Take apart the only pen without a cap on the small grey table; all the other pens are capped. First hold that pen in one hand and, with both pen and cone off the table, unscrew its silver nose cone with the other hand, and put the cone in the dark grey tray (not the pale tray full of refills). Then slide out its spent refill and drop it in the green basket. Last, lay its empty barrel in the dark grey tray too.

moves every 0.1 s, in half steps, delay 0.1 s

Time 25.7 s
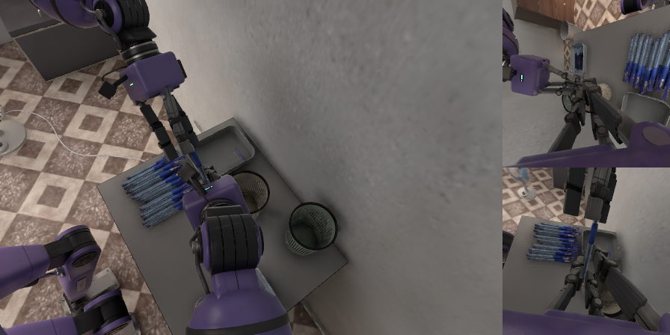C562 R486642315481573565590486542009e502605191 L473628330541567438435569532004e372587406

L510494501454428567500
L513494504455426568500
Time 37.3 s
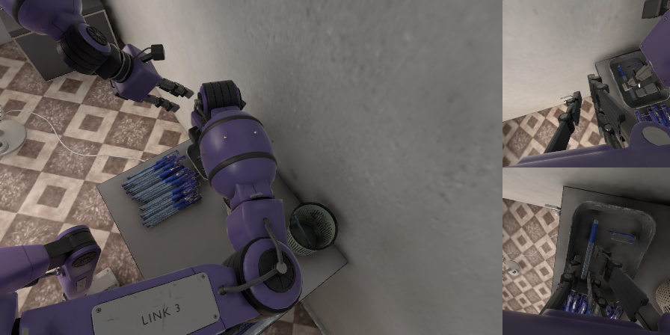C562 R483674358489598515557519420019e508610266 L460652381552580530550500413020e370560406

R504408473524472479500
R507410456529466470500
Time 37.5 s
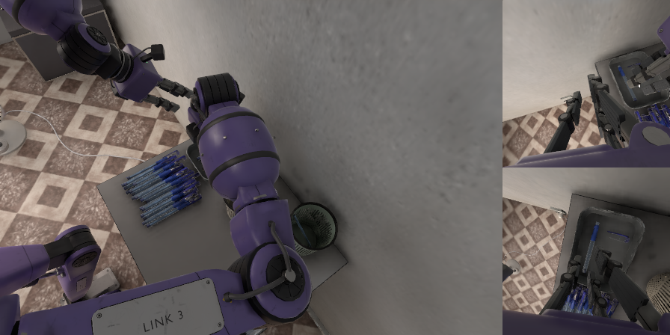C562 R483666357492597521562521425019e511606262 L460652382553580530550500413020e370560406

R505412446531466466500e535450416
R507412442529468462500
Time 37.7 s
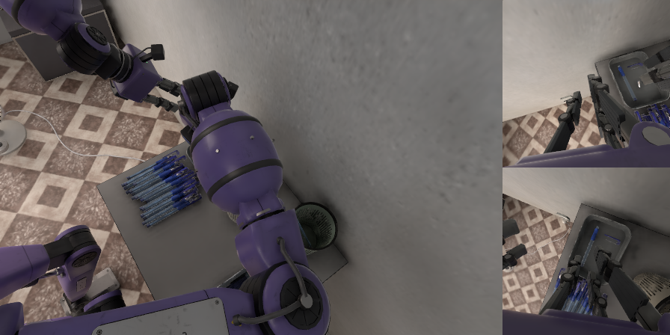C562 R484656352500595531574521436019e515602254 L460652382553580530550500413020e370560406

R508418449525470460500
R508430457521476464500
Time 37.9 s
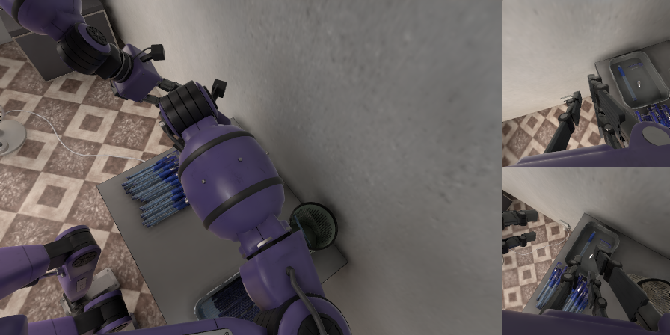C562 R485646346509590543584516448019e519596245 L460652382553580530550500413020e369560406

R507446467514482472500
R504462479508488480500
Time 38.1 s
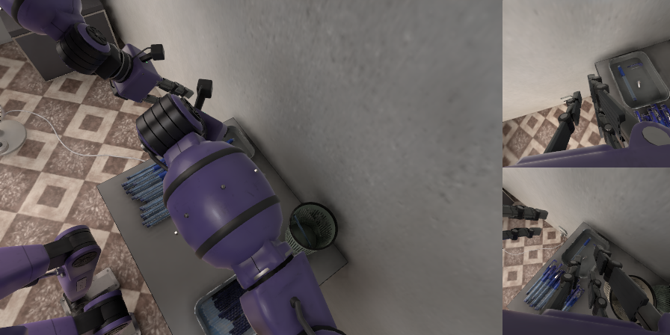C562 R486638341517584551590508457019e520592238 L460652381553580530550500413020e369560406

R503478489506494489500
R503492497503498494500
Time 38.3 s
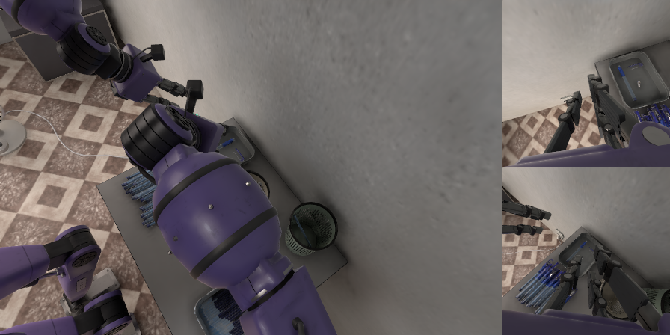C562 R486633338521580555592502462019e520590235 L460652381553580530550500413020e370560406

hold
hold
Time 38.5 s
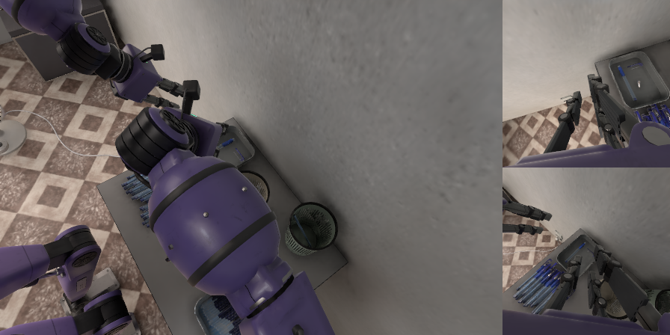C562 R486632338523579557593500463019e520589233 L460652381553580530550500413020e370560406

hold
hold
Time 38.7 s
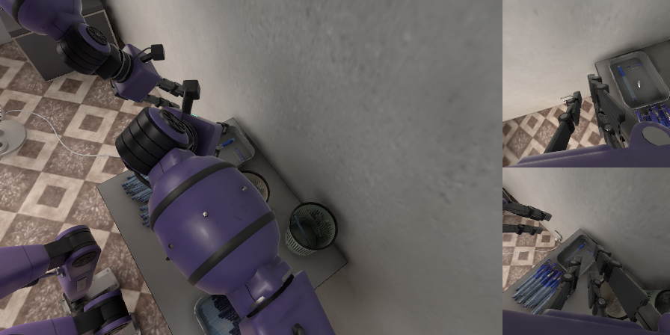C562 R486632338523579557593500463019e520589234 L460652381552580530550500413020e370560406

hold
R500500500
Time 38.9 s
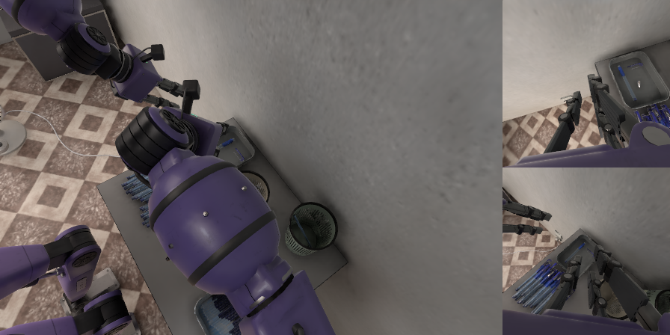C562 R486632338523579557593500462019e520589234 L460652381552580530550500413020e370560406

hold
hold
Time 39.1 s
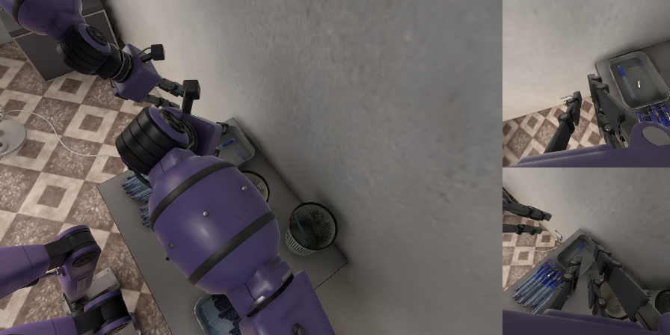C562 R486632338523579557593500462019e520589234 L460652381552580530550500413020e370560406

hold
hold
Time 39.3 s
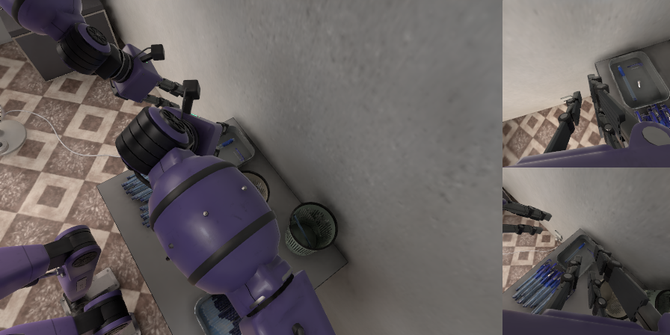C562 R486632338523579557593500462019e520589234 L460652381553580530550500413020e370560406

done
